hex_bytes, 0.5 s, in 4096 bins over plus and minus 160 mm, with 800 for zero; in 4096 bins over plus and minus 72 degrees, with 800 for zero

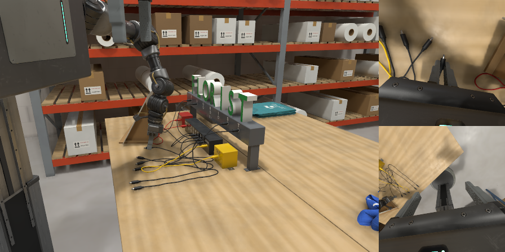R -100 -3 511, 0 100 0, -20 0 -98, 110. L -192 488 1162, -23 97 -2, -10 -1 99, 11. Base. Camera 530, 0 32 95, 100 1 0

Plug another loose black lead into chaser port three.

8008008008008008000006758F05E281A7A04C5FFF800800800
